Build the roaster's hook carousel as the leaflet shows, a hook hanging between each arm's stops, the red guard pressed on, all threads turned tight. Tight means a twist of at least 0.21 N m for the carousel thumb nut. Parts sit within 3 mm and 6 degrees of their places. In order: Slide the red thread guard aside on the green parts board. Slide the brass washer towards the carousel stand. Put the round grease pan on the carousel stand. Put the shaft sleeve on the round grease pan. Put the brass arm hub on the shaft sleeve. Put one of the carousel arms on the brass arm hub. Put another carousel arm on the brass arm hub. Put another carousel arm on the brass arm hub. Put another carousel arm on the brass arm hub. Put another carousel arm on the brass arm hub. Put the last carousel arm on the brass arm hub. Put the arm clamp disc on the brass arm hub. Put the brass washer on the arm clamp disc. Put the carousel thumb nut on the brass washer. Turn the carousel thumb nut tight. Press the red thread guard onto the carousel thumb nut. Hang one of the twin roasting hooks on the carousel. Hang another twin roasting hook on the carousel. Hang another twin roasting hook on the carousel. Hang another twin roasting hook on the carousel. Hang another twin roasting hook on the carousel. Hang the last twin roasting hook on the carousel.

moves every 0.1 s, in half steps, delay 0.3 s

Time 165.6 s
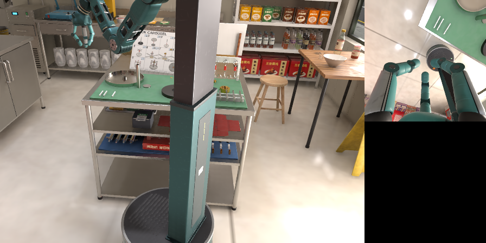C529 R378603630500600500599500488027t500478652i519511653m481511653e429593595

B507499420
R502500500 B507499418
B507499417
B507499417
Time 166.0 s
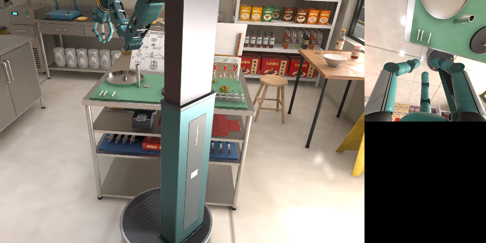C529 R398603655500600500594500465027t500478652i519511653m481511653e439592610

B507499417
B506499418
B506499420
B506499422
